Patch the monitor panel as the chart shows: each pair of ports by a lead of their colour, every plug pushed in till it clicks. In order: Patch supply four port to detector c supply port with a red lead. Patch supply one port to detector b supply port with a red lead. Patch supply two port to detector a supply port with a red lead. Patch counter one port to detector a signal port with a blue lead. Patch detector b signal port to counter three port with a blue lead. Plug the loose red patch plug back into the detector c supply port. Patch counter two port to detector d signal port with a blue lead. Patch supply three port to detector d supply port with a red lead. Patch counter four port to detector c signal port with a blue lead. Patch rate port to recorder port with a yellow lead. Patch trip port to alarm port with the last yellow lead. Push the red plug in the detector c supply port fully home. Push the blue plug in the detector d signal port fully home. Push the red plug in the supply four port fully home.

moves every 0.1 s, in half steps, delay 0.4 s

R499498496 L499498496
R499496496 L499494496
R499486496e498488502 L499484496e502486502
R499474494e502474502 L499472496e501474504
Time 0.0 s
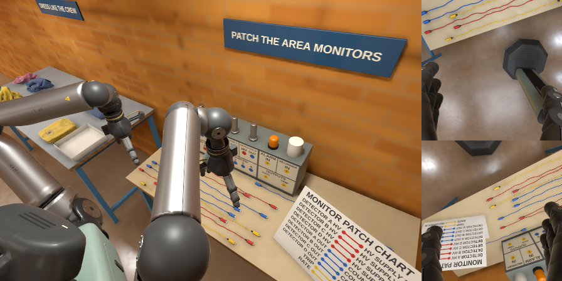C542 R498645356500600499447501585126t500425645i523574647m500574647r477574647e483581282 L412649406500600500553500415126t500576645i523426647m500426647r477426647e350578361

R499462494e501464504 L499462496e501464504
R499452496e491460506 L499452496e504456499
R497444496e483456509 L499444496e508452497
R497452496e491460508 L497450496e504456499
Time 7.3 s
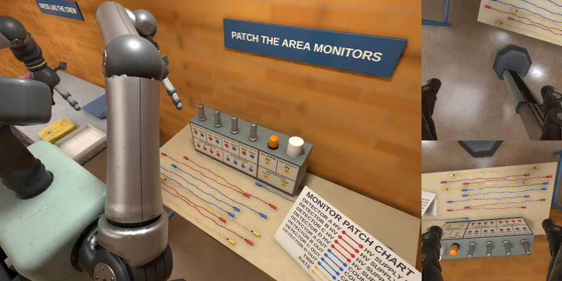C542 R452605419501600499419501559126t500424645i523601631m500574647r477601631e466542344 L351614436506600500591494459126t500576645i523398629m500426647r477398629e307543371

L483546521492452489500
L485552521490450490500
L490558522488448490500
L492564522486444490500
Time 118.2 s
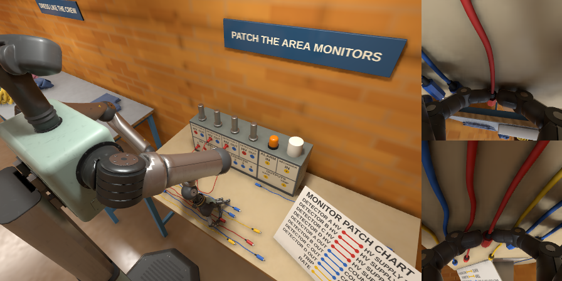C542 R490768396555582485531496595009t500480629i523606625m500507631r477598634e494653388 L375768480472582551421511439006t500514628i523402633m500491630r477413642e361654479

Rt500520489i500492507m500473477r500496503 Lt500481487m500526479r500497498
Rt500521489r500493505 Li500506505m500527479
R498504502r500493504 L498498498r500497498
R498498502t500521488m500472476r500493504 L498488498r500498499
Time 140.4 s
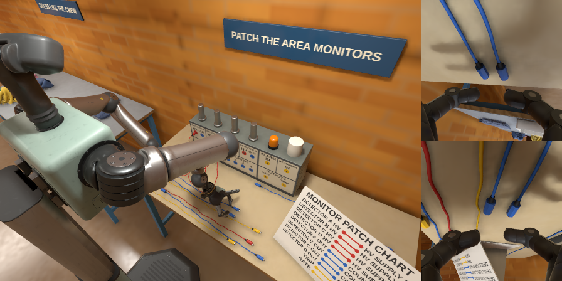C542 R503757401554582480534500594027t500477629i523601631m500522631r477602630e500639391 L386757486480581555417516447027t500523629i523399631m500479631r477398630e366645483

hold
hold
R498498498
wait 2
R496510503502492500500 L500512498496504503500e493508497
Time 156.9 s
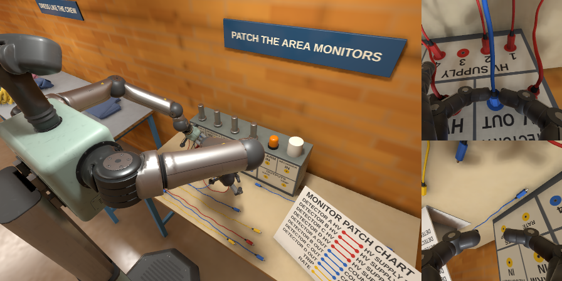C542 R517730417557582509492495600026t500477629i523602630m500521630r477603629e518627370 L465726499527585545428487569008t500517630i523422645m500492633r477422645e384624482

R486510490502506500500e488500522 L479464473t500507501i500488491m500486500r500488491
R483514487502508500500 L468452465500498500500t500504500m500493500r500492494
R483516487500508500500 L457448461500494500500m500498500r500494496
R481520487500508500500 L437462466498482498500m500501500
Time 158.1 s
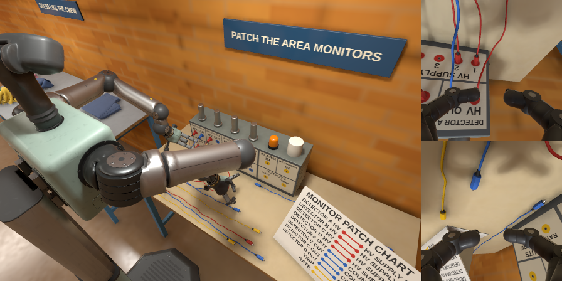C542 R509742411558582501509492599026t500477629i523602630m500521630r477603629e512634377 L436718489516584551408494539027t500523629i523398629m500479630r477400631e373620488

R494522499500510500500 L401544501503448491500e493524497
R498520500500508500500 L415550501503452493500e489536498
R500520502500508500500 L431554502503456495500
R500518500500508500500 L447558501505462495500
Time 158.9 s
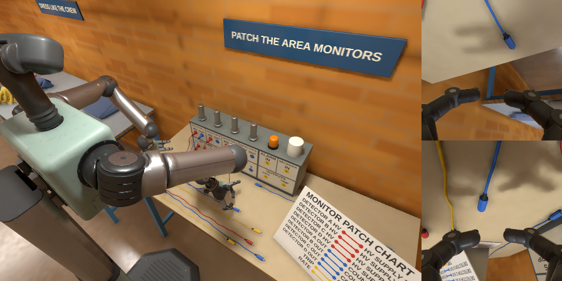C542 R507753410557582493523492597026t500477629i523602630m500521630r477603629e507643380 L395738490485582555406506466026t500523629i523398629m500479630r477399631e370626488

R500506500 L501542506502484500500
R500502500 L503520504500492500500
hold
hold
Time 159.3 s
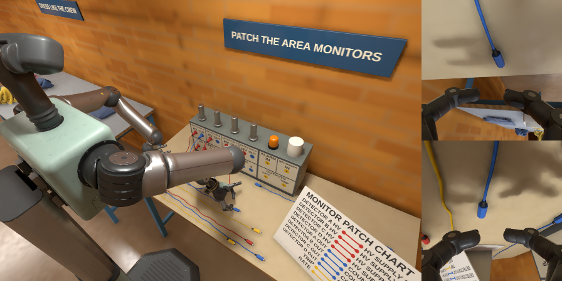C542 R508756410557582492527491596026t500477629i523602630m500521630r477603629e505645381 L391753492474582552417508446026t500523629i523398629m500479630r477399631e370638484

hold
hold
hold
R500498498
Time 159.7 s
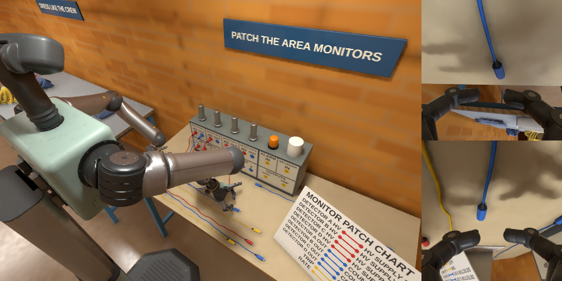C542 R508757411557582491527491596026t500477629i523602630m500521630r477603629e505646381 L391757493471582550420508441026t500523629i523398629m500479630r477399631e371642482

hold
R499498496
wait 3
R498512498 L502512498502496498500
R497526496500498500500 L504526497502492498500
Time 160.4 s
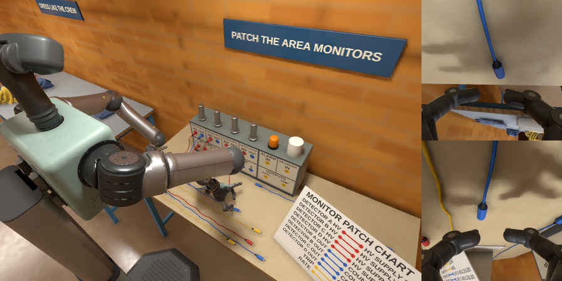C542 R508757410557582491527491596026t500477629i523602630m500521630r477603629e505646381 L391757493472582550420508441026t500523629i523398629m500479630r477399631e371642482

R499534494498496500500 L504532497500494500500
R499532494 L504530497500496500500e501530484
R497528496 L502526498e493532485
R498522498 L500522498e494524489
R498518498 L498518498
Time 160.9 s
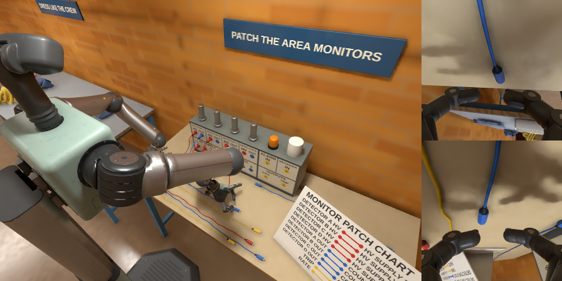C542 R508760410557582491527491596026t500477629i523602630m500521630r477603629e504647381 L391760493471582550421509439026t500523629i523398629m500479630r477399631e372644481

R500512498 L498514498
R498506498
hold
hold
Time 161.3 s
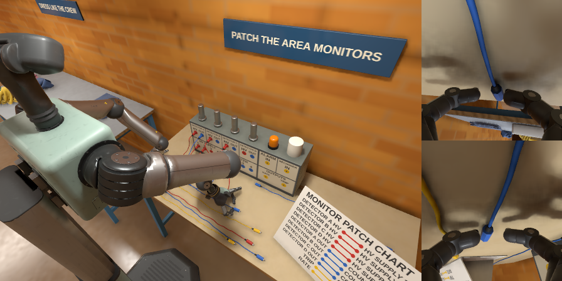C542 R508766410557582491526492596026t500477629i523602630m500521630r477603629e501651381 L392766493469581549423509437026t500523629i523398629m500479630r477399631e372650478

R498506500t500502501m500497501 L502506498t500498501m500503501r500498498
R498508500t500504501m500496501 L502508498t500496501m500504501e495512495
Rm500495500 Lm500505500
Rm500495500 Lm500505500r500498498
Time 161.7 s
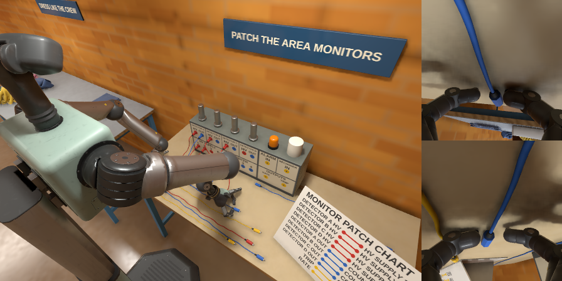C542 R508768409557582492526492596026t500478628i523603629m500521630r477603629e501652381 L392768493470581549422509438026t500522628i523397629m500479630r477399631e372651477

R499508504502500500500t500503501m500495500 Lt500497501m500505500
Rm500495500 Lm500505500
Rt500503501m500495500 Lt500497501m500505500
Rt500503501m500495500 Lt500496501m500505500
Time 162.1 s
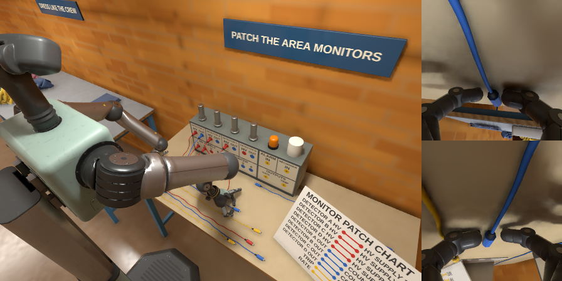C542 R508768409557582491526492596020t500480628i523603628m500517631r477603629e501652381 L391768492469581549422509438020t500520628i523397629m500483631r477399631e371652477

Rt500504501m500495500 Lm500505500
Rt500504501m500495500 Lt500496501m500505500
Rt500505501m500495500 Lt500495501m500505500
Rt500501501m500498499 Lt500499500m500502498
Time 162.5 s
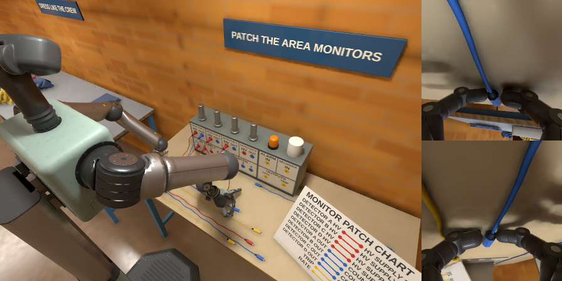C542 R508768409557581491525492596014t500480628i523603628m500511631r477603629e501652381 L391768492469581549422508438013t500519628i523397629m500489631r477400631e371652477

R501508504t500502499i500497503m500496496r500497503 Lt500497499i500503502m500505496r500500499
Rt500504498i500494505m500493494r500494505 Lt500495498i500506506m500508494r500503503
Rt500505498m500492495r500494505 Lr500506505
Rt500506499i500493506r500494505 Lt500494498i500506505m500508495r500506505
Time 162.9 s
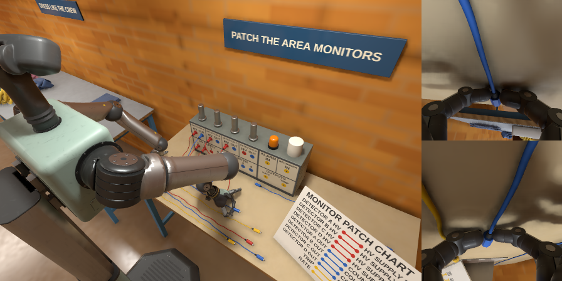C542 R508768409557582491525492596009t500481628i523603628m500508632r477603629e501652381 L391768492469582549422508438009t500518629i523397629m500492632r477400631e371652477

Rt500511496m500485491r500494505 Lt500488495i500506505m500516489r500504503
Rt500517491m500477482r500494505 Lt500483491i500506505m500524481
Rt500520489m500474478r500494504 L500508500500498500500t500480489i500506505m500527477r500502501
Ri500494505m500473478 Li500506505m500528477r500503502
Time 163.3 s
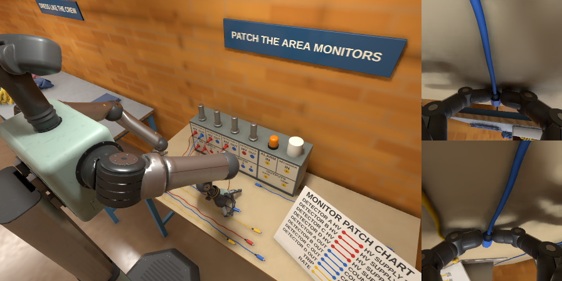C542 R508768409557582492525492596009t500481627i523602630m500507630r477598633e501652381 L392768492470582549422509438009t500519628i523398630m500492631r477404635e371652477

R498502500t500520489i500493505 L500502500t500480488r500504503
R498494500r500495503e499494508 L502496500i500506505r500506503
R498478500i500494505m500472476r500494503 L500484498t500480487i500506505m500528475r500503502
R495460497498498500500t500519487i500494505r500494503 L497468496500502502500i500506505
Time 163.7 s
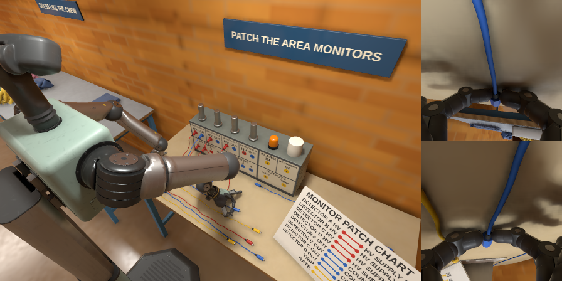C542 R508768409557582492525491596009t500481628i523601630m500507631r477590639e501652381 L392768492470582549423509437008t500518628i523399631m500492631r477409638e371652477

R491442493500494500500t500518489i500493505m500473478r500495503 L497452492500504500500i500506505r500503502
R486434488500490498500t500514491i500493505m500478483r500493503 L496442487500506500500t500483489i500507505m500524480r500503502
R478438481500486498500t500511494i500493504m500483488r500493503 L495442481500508500500t500487492i500507505m500520486r500503502
R469452471500482500500t500512493i500493504m500480486r500496502e513476496 L492448479502512500500t500488493m500518487e500468514
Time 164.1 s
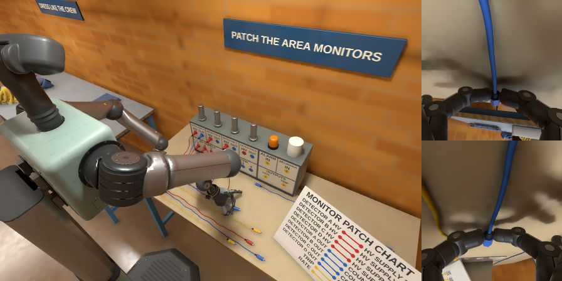C542 R508765410557582492525491596008t500482629i523596635m500508632r477585642e502650382 L392766492470582549423509437008t500518629i523404635m500492632r477413641e370652478

R455468451500474500500t500514491i500494504m500478483r500498501 L484460464500518502500t500486492i500502501m500521485r500498499e512468510
R439484429500464498500t500516489i500494503m500476480 L470474442500524502500t500488492m500518487r500497498e509482505
R429496417500460498500t500518488m500474478e484514515 L456484424500532502500t500489493m500517488e514494498
R428500425500460498500t500516490i500499501m500476481e458502562 L450492413500538502500t500490494m500515490e541498489
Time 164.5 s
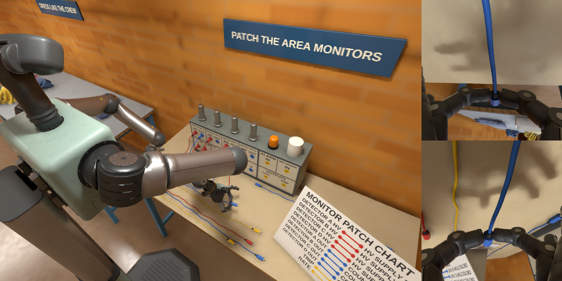C542 R504752407558582498516491598008t500482629i523588640m500508632r477578645e507644379 L391754489473582551419510442008t500518629i523411640m500492632r477415643e367646482

R440498460500466498500t500517489i500498501m500474478r500501499e443496581 L471494426500540502500i500496497r500497498e561496479
R454498502500474500500t500516490m500476481e452496563 L505490446500542502500i500495497e567492474
R472498535500478500500t500517488i500501499m500473478 L544484474500540502500e556480482
R489498551500476500500t500514491i500499500m500478483r500499501e511480502 L577478499500536502500e530466499
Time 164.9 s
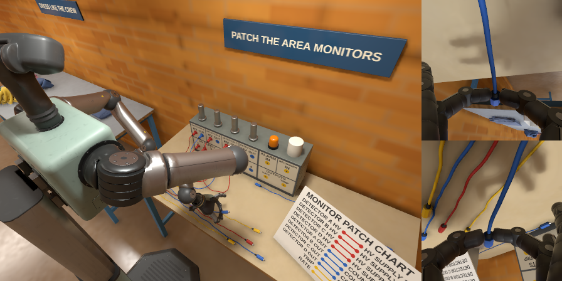C542 R491749392556582513490491599008t500483629i523581644m500508632r477577646e507644379 L385749476484582555409509460008t500518630i523416643m500492632r477415643e369641483

R504500556500476500500t500510494i500498501m500483488r500497501e535466482 L585476510500530502500t500489493m500516489e508466511
R518500556500476500500i500497501r500498501e543446480 L573480510500524502500e502470514
R524496555500476502500t500512493m500481486r500500499e545434480 L558484508500520500500t500487492m500519486e506468509
R526496556502474502500t500514491m500478483r500502499e554440460 L554484509500520500500t500489493m500516489e504468510
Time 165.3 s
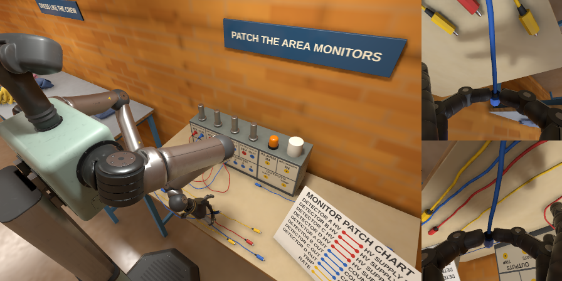C542 R482749395552581525469490595008t500483629i523581644m500508632r477577645e498643392 L389746467501582558401508490008t500518630i523413642m500492632r477415642e382639479

R528496556502474502500t500516490m500476481e556458437 L552484509500518500500t500490494m500515490e490478512
R534494557502476502500t500517488m500473478e551470432 L552484509498518500500e478484514
R534494557502476502500t500519487m500471475r500501500e537476447 L552486507498518500500e472492515
R538496564502472502500e526478461 L561484510500520500500t500488492m500518487e470496515
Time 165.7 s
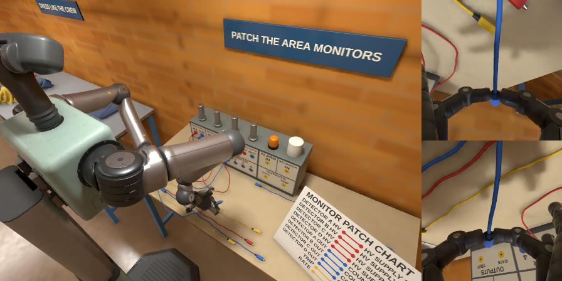C542 R486749407547581534453491588008t500483629i523578645m500508632r477575646e505634388 L405742470511582557401507508008t500518630i523412641m500492632r477414642e384633480

R547496583502464502500e519478468 L575480513500526500500t500489494m500515490e468496516
R555498596503460504500e517490467 L593474518500532500500t500489493m500516489e468492516
R557504592503466504500e510512466 L597472520500534500500t500487492m500519487e488476512
R552514578502474502500e503532471 L596472518500534500500t500485490m500522484e511460504
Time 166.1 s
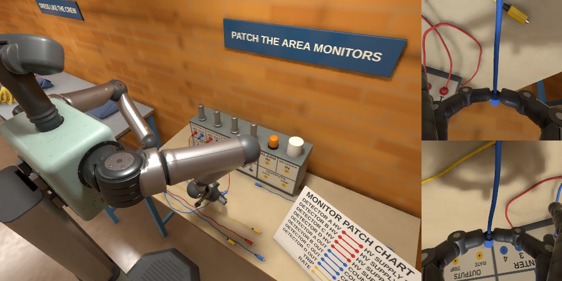C542 R493749419540581542438490578008t500483629i523578645m500508632r477578645e515628375 L417739472517582555403506521008t500518630i523412641m500492632r477414642e381629483

R546522563502484502500e495542483 L588474513500532500500t500483489m500524481e518460501
R534524545502492502500e490544492 L569480510500526500500t500482487m500526478e504482501
R524522534t500521486m500469473e489542496 L548486508500518500500t500480486m500528476e496496503
R514514522e489532498 L525492506500510500500
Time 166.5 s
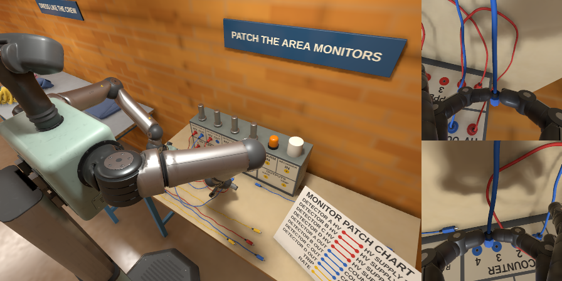C542 R504750439527582551421489560008t500483629i523578645m500508632r477578645e519627368 L437734476529582550410505543008t500518630i523412641m500492632r477414642e376627485

R504504510t500519488i500499500m500472477r500499501 Lt500483488m500525480
R500500502t500515491i500496502m500476482r500496502 L500496498500502498500t500486490i500502501m500520485r500499500
Rt500512494m500481487 Lt500489493m500515490
R498498498i500499501r500498500 Lt500490493i500501500r500499499
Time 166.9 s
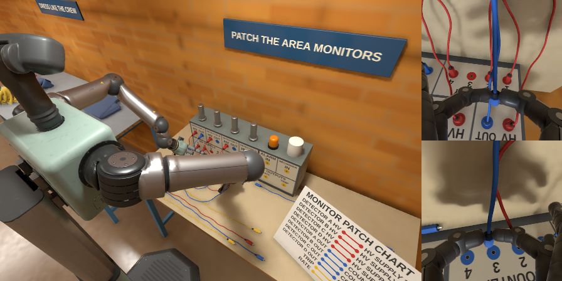C542 R512756449524581553418488555007t500483630i523578645m500508633r477578645e517636365 L451731478536582545418505557008t500518630i523412641m500492632r477414642e378623485

R500496502i500501499r500501499 Li500497498
R508490513498494500500e500504498 Li500495497r500501501
R512486524496490503500e498504500
R517488526496490503500
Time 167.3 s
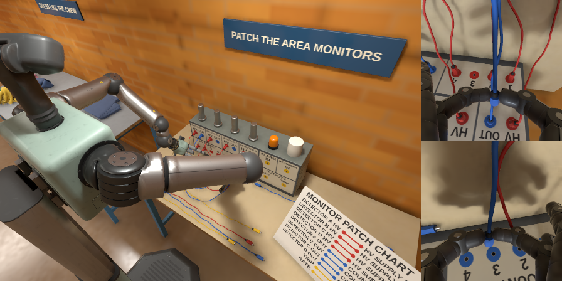C542 R512756449524581553418488555007t500483630i523575647m500508633r477575647e517637365 L452730478537582544419505558008t500518630i523416643m500492632r477414642e378622485

R515490526498492502500 Li500497498r500498499
R512492520498496500500
R509494517i500501500r500502499
R508496513
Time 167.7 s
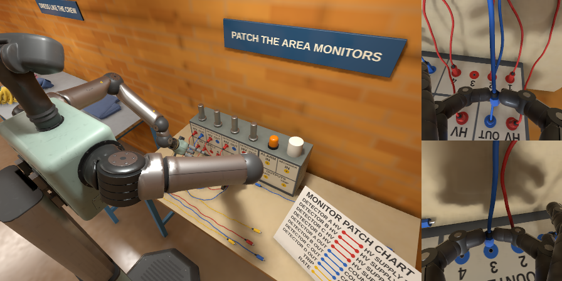C542 R514755453520582553415487552007t500483630i523576646m500508633r477576646e517638365 L452730479537582544419505558008t500517629i523414642m500492632r477414642e378622485

R506498511
R506498511
R506496509t500509495i500501500m500486490
Rt500507497i500499500m500488493r500499501
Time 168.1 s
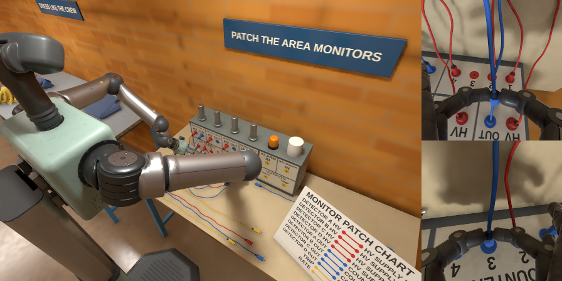C542 R517754457518583553414488549007t500483630i523577645m500508633r477576645e516637367 L452731479537582544419505558008t500517629i523414642m500492632r477413641e378622485

R498498502m500489493
R498498500i500499500m500488492
Rt500508496i500501500r500501500 L498498498
Ri500502499m500488492
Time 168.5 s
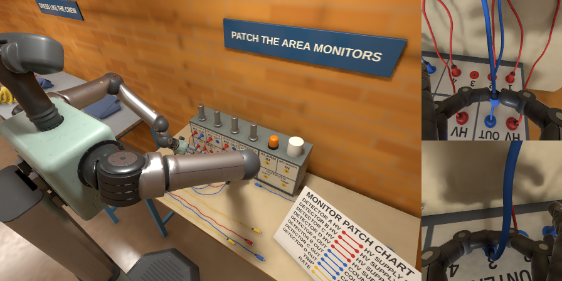C542 R519754459518583552414488549000t500489627i523578645m500500629r477577645e515638369 L452731478537582544419505558008t500517629i523414642m500492632r477413641e378622485

Rt500503498i500508496m500496496r500508496
Rt500496500i500517491m500509500r500514492
Rt500491501i500517490m500517501r500522486
Ri500513491m500516501r500518487
Ri500509493
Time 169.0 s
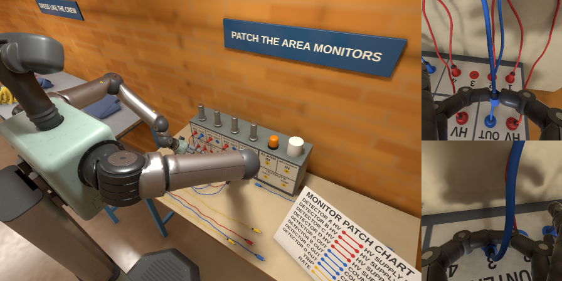C542 R519754460518583553414488549000t500489628i523577645m500501629r477578645e515638369 L452731478537582544419505558008t500517629i523414642m500492632r477413641e378622485

R496498499i500510491r500504496
Ri500511490
Ri500509491r500504496
Ri500509491
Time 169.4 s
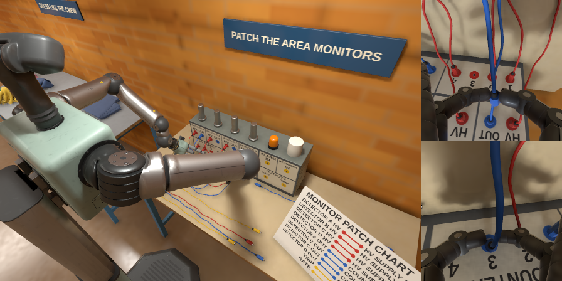C542 R519754459519583552414488550013t500483628i523592638m500514630r477598633e515638369 L452731479537582544419505558008t500517629i523414642m500492632r477413641e378622485

Ri500510490
Ri500510490r500507494
R495496497i500511489
R491496493500502500500i500511488r500504496
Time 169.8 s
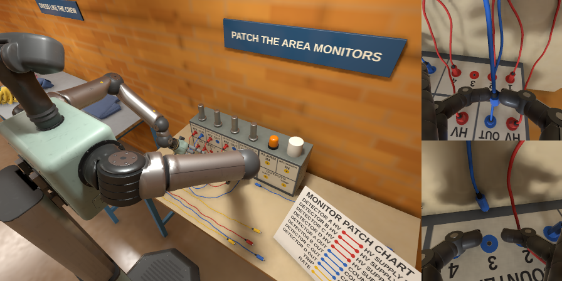C542 R519754459519583552414488550021t500480629i523596635m500518630r477598633e515638369 L452731478537582544419505558008t500517629i523414642m500492632r477413641e378622485

R490498488500506500500i500511487
R487500484500506500500i500510487
R487498486502506500500i500508488
Ri500507490
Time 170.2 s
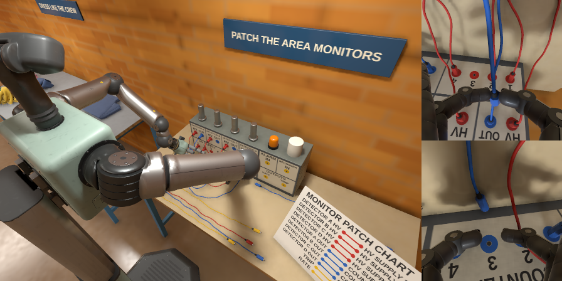C542 R519754459519583552414488550021t500480629i523600632m500519630r477601630e515638369 L452731479537582544419505558008t500517629i523414642m500492632r477413641e378622485

R495498497i500506491
Ri500505491
Ri500505492
Ri500504492
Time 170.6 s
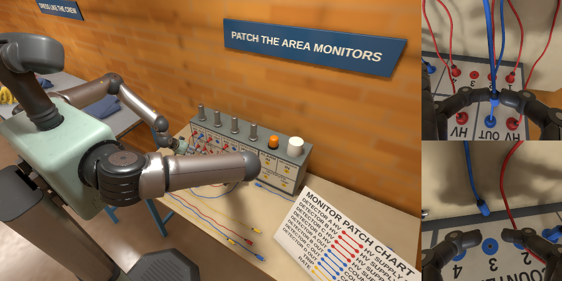C542 R517754457521583552416488553021t500480629i523606626m500519630r477602629e515638367 L452731478537582544419505558008t500517629i523414642m500492632r477413641e378622485

Ri500504492
Ri500504493
Ri500504493
Rt500498500i500504493m500502500
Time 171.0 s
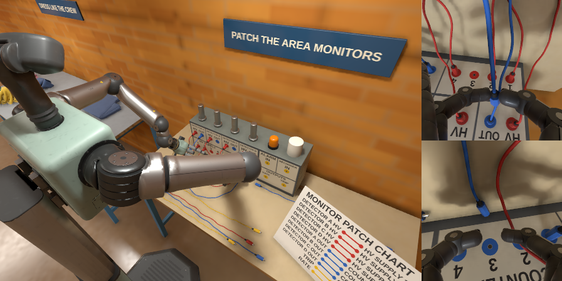C542 R516754457522583552417488554021t500480629i523608624m500519630r477602629e515638367 L452731479537582544419505558008t500517629i523414642m500492632r477413641e378622485

Ri500504493m500503500 L501496496
R495498497i500504493 L507494493500502502500
R495498495i500504493 L512494490503502504500
R495494493t500499500i500504493 L516492487503502504500
R489480486i500504493 L519488482503504506500
R482464477i500503493 L525486479503504506500
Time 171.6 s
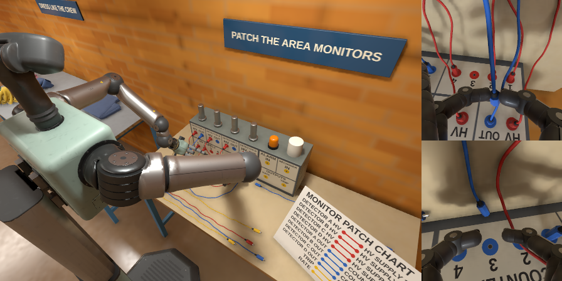C542 R516754456522583552416488554024t500479629i523608624m500520630r477602629e515638367 L452730478537582544419505558008t500517629i523414642m500492632r477413641e379622485

R476450468i500503493e521466472 L528484477503504508500
R473438460i500499500e524458465 L534482474505504507500
R478424457498504500500i500496504r500501500e525454457 L536480473505506507500
R486414456498508500500i500495505e522454453 L538482471506506509500
